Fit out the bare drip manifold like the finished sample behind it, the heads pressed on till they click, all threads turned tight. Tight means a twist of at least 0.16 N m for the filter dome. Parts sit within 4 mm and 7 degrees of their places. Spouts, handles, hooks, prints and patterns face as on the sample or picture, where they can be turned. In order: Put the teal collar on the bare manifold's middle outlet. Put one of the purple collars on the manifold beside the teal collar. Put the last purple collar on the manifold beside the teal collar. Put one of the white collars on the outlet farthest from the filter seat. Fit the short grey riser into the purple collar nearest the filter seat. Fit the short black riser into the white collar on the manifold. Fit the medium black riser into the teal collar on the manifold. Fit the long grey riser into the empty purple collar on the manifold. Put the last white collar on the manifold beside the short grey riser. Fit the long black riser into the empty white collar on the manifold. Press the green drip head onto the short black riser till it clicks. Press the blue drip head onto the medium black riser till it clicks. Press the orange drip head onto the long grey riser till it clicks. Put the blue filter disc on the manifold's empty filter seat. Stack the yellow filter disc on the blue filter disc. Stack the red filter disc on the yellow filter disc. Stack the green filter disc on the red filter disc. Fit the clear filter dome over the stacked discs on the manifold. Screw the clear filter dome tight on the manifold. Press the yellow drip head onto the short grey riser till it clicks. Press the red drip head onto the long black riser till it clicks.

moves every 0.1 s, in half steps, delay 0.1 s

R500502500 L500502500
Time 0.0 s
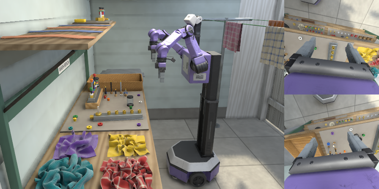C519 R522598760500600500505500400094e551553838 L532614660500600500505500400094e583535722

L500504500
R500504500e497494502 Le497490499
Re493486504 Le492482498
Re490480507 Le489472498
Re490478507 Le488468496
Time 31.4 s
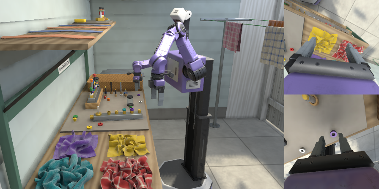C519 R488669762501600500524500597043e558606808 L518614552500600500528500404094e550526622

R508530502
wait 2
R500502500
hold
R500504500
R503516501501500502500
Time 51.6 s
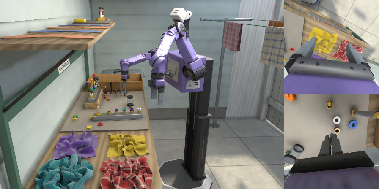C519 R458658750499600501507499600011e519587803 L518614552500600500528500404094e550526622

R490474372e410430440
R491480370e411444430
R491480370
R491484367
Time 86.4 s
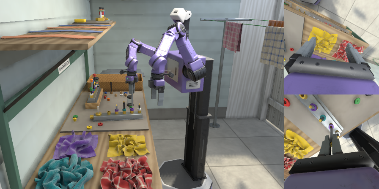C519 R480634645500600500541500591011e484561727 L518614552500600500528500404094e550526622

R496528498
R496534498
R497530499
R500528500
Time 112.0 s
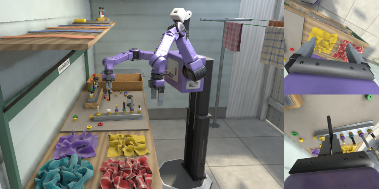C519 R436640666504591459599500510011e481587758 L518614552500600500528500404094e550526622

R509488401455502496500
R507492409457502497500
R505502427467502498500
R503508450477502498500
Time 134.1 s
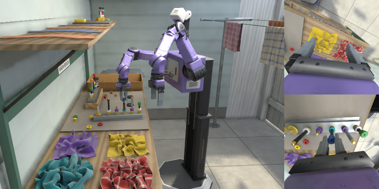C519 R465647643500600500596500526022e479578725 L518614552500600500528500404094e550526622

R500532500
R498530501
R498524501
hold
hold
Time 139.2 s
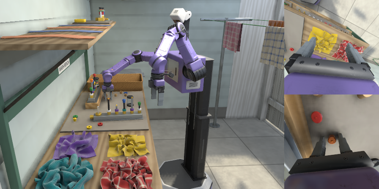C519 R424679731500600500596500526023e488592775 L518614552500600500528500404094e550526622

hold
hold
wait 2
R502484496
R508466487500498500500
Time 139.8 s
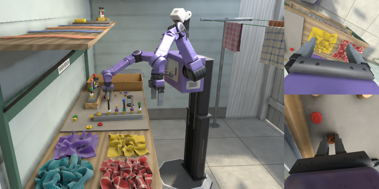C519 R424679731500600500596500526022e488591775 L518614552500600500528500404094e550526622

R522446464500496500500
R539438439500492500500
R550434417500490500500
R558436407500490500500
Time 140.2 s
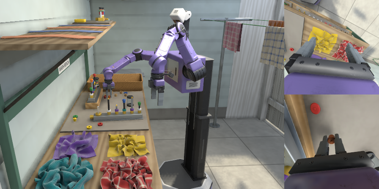C519 R429669724499600500596501530022e489586776 L518614552500600500528500404094e550526622

R561440403499490498500
R562444402501490497500
R562448402501488497500
R563450399500488500500
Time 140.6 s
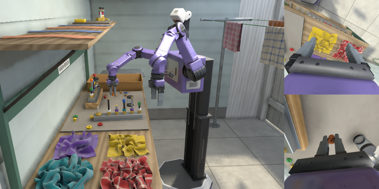C519 R440657706500600501593500536022e487581771 L518614552500600500528500404094e550526622

R562450397500488500500
R563452396499488498500
R564452398499488498500
R564454398499488498500
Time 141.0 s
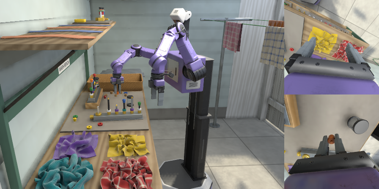C519 R452648687500600501590500543022e483576761 L518614552500600500528500404094e550526622

R564456398500488500500
R563458396500488500500
R563460396498488501500
R563462396497488499500
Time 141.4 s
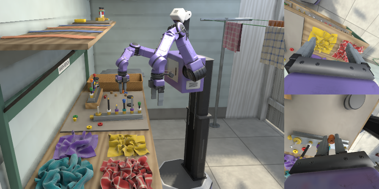C519 R464639668499600501587500550022e481571747 L518614552500600500528500404094e550526622

R564466401499488498500
R560472406499490498500
R547486426500492500500
R533498448498494501500
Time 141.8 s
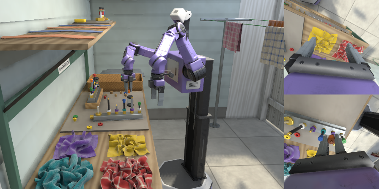C519 R476633650500600501583500556022e481568731 L518614552500600500528500404094e550526622

R517504475
hold
hold
hold
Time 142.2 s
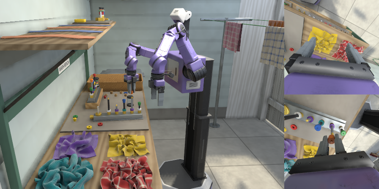C519 R479633645499600500582500558022e481569728 L518614552500600500528500404094e550526622

hold
R503518498
R508532497
R506538498
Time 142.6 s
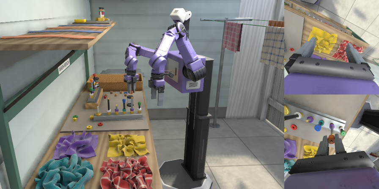C519 R479634645500600500582500558022e481570728 L518614552500600500528500404094e550526622

R502534499
R500530500
R501530502
R501530502
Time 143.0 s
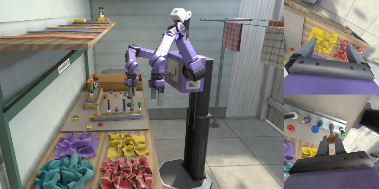C519 R480640644500600500582500558022e480572727 L518614552500600500528500404094e550526622

R501534502
R498534501
hold
hold
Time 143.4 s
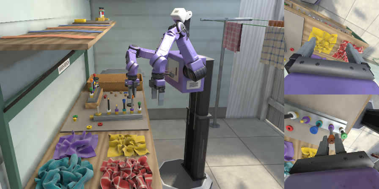C519 R480641644499600499582501558022e480573727 L519614552500600500528500404094e550526622

hold
R498514501
R498504501
hold
R499504503501500497511
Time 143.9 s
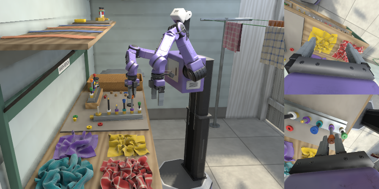C519 R480641644499600500582501558022e480573727 L518614552500600500528500404094e550526622

R501504502
R501502502
hold
R500498500
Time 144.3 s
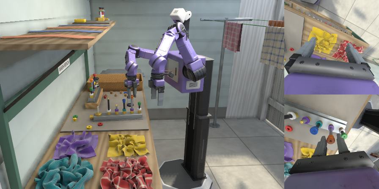C519 R480642645500600500582500558033e480573727 L518614552500600500528500404094e551526622

R500484500
R499466506
R495450529
R491442559
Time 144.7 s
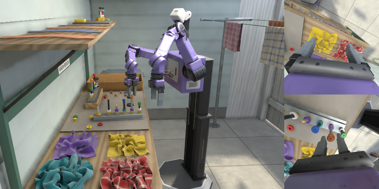C519 R480636646500600500582500558033e481570729 L518614552500600500528500404094e550526622

R487446590
R484456611
R482468622
R481474625
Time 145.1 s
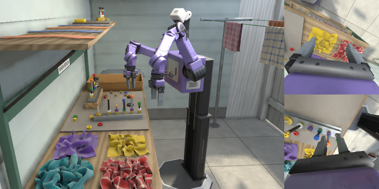C519 R477627665500600499582501558033e483566748 L518614552500600500528500404094e550526622

R483476624
R484478625
R483480626
R483484626
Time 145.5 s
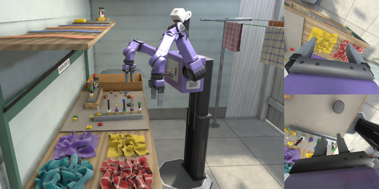C519 R473622687500600499582501558033e490566770 L518614552500600500528500404094e550526622

R483486626
R483486626
R481486627
R481488627
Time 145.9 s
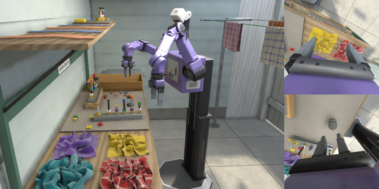C519 R470619711500600499582501558033e503570788 L518614552500600500528500404094e550526622

R481492627
R483492626
R483494626
R483496626
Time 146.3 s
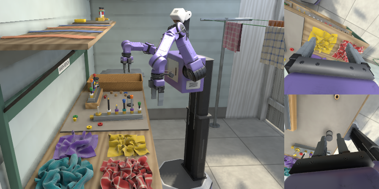C519 R466617734500600499582501558033e516579800 L518614552500600500528500404094e550526622

R482500622
R483504612
R486512588
R490516562
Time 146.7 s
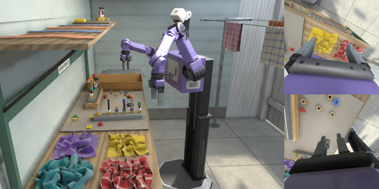C519 R463617755500600499582501558033e525590805 L518614552500600500528500404094e550526622

R495512532
hold
hold
hold
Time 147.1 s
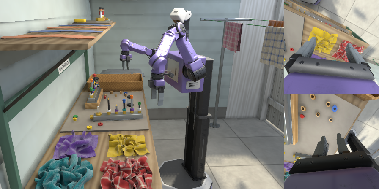C519 R462618759500600500582500558033e526592806 L518614552500600500528500404094e550526622

hold
hold
B500500495
B500500487
B500500476
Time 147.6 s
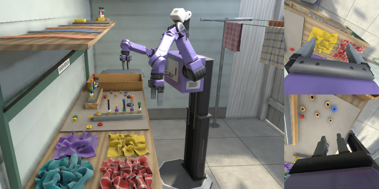C519 R463618760500600500583500556033e528592806 L516614553500600500527500404094e550526623

B500500466
R501504504 L498500504 B500500457
B500500449
R502502503 B500500442
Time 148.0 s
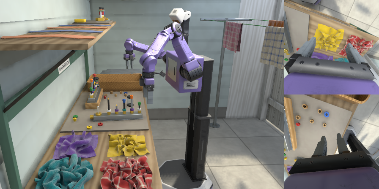C519 R473619774500600500589500546033e543592812 L501614562500600500515500401094e543526627

B500500435
L500502500 B500500430
B500500425
B500500421
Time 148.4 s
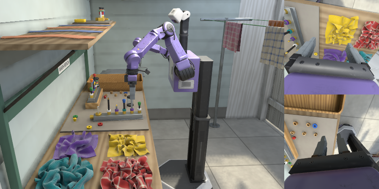C519 R494618795500600500596500528033e570592818 L478614581500600500495500400094e532526637

B500500417
R503502501 L501502502 B500500416
B500500416
B500500417
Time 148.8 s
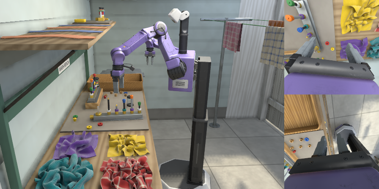C519 R524619814500600500600500503033e603592817 L457614611500600500471500404094e523526651

B500500418
B500500421
B500500426
R499502498 B500500432
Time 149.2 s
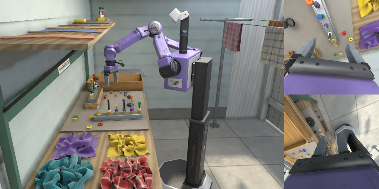C519 R556619824500600500598500480033e634592809 L444614642500600500450500414094e517526666

B500500439
B500500445
L498504497 B500500453
R497502499 B500500462
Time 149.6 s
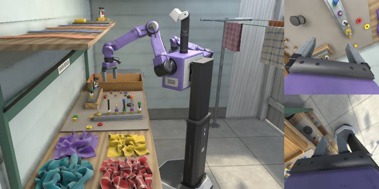C519 R580619827500600500593500464033e654592800 L439614666500600500436500423094e515526678

L499502496 B500500472
B500500481
R497500499 B500500490
hold
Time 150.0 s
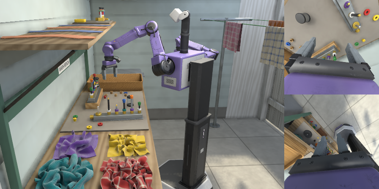C519 R589619827500600500591500459033e661592795 L438614674500600500431500427094e515526682

R497502499
L499504498
hold
hold
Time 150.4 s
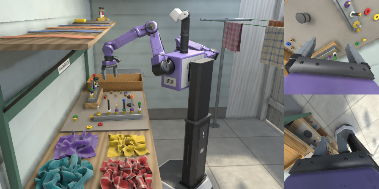C519 R588619827500600500591500459033e661592795 L438614674500600500431500427094e515526682

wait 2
L499508506497502499500
L499520517492506496500e490506507
L500536533485510491500e478512510
L504552553480516487500e467518515
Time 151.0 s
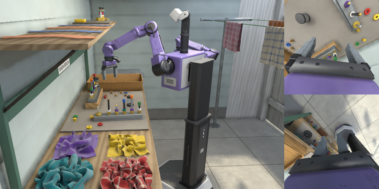C519 R588619827500600500591500459033e661592795 L438616676502600497430499429094e513527683

L506570570475520488500e458526523
L510584592473524489500e451534527
L518594611473528492500e445542529
L525602629477532494500e442550531
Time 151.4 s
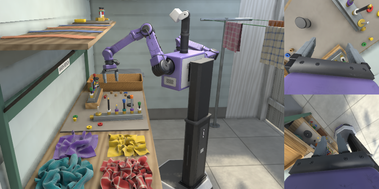C519 R588619827500600500591500459033e661592795 L439629690508598480421494439094e504533688

L536604646484532498500e439556531
L548602660494530502500e440560530
L559592670505524504500e444564525
L567578674515518505500e447566521
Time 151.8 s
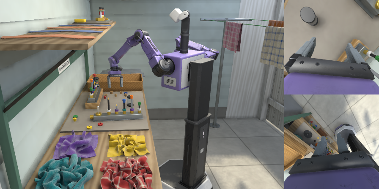C519 R588619827500600500591500459033e661592795 L446648717504595469410490457094e493545694

L567562671522512505500e453564516
L563542662529504505500e457560511
L555526646531496504500e464556507
L542512626532492501500e469548504
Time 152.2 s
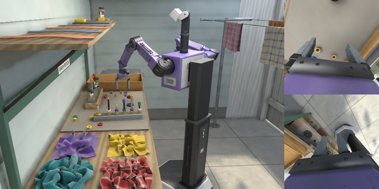C519 R588619827500600500591500459033e661592795 L458658749500598481408492461094e485557697

L531502602529490500500e475538502
L520498578523490499500e480530499
L512496552517490501500e483522497
L506498527e492512498
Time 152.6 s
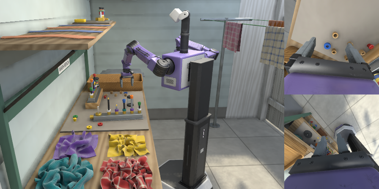C519 R588619827500600500591500459033e661592795 L463658767500600497411499455094e481564697

L502500511
hold
hold
hold
hold
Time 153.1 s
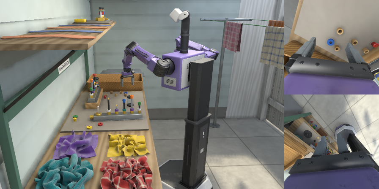C519 R588619827500600500591500459033e661592795 L464658769500600500412500453094e481564697

hold
hold
L500504500
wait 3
L498502501500496500500
L498504504502490499500
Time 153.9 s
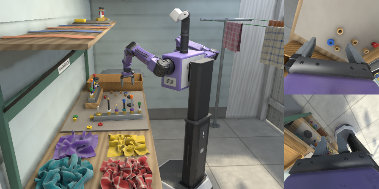C519 R588619827500600500591500459033e661592795 L464658769500600500412500453094e481564697

L496512508502482499500
L493520512500474500460
L491530515500468500460
L490534518500464500461
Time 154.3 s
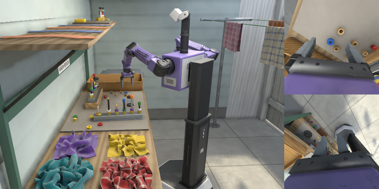C519 R588619827500600500591500459033e661592795 L463661771500600500418500442074e482567700

L490538518500462500500
L490540518500462500500
L490540518500466500500
L491538515500470500500
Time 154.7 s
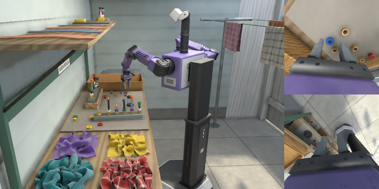C519 R588619827500600500591500459033e661592795 L461667774500600500435500424050e484575704

L493530512500476500500
L496524508500482500500
L498514504
hold
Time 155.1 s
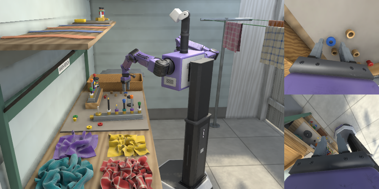C519 R588619827500600500591500459033e661592795 L460673776501600500446500416050e485580706

hold
L495518503503500501500
L492534505
L492546505501500502500
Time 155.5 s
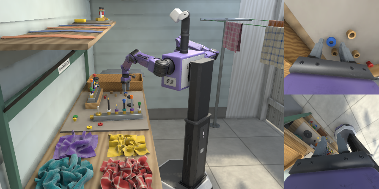C519 R588619827500600500591500459033e661592795 L459674777500600500447500415050e485582707

L495542503
L498528501
hold
L500504500
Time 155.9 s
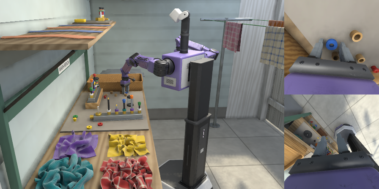C519 R588619827500600500591500459033e661592795 L458681777500600500447500415050e486587708

hold
hold
L500504500500500500460
L500504500502500499460
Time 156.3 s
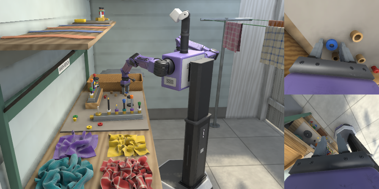C519 R588619827500600500591500459033e661592795 L458681777499600500447500415039e486587708

L500504500502500499461
hold
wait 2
L499488498
L497470492501498502500
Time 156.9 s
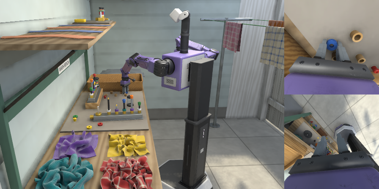C519 R588619827500600500591500459033e661592795 L458681777500600501447500415032e486587708

L489448469501488502500
L482438440500478500500
L476438413500470500500e466396441
L471446397499464498500
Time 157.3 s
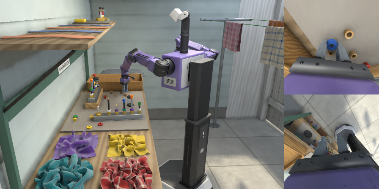C519 R588619827500600500591500459033e661592795 L456671771499600502454501411032e482570701

L470456388499460498500
L467464385499458498500
L467468385497458499500
L466470383497458499500
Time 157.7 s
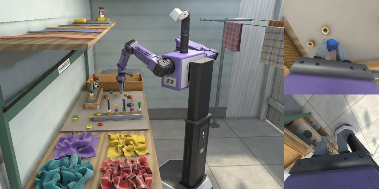C519 R588619827500600500591500459033e661592795 L451663750499600502478501402032e479555688

L466474383499458498500
L467476381499458498500e497450426
L467478381499458498500e499456426
L465480382497458499500e503460428
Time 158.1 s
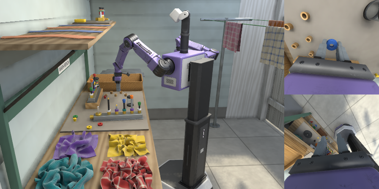C519 R588619827500600500591500459033e661592795 L445658729499600501505501400032e478545674

L466482383498456501500e505464432
L466484383498456501500
L466484383500458500500
L465484382499458498500
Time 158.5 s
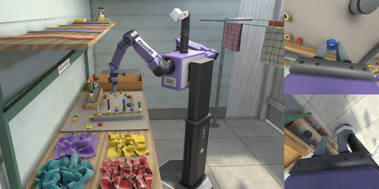C519 R588619827500600500591500459033e661592795 L439654707498600501532501405032e479539661

L465486382499458498500
L465488382497458499500
L466490383498458501500
L466490383498458501500e510490443
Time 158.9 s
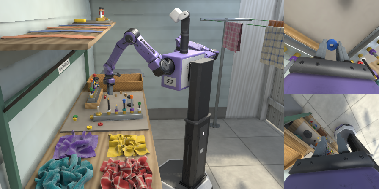C519 R588619827500600500591500459033e661592795 L433651685499600500556501417032e482535651

L466490383500458500500
L466492383500458500500
L465494382500458500500
L466496383497458499500
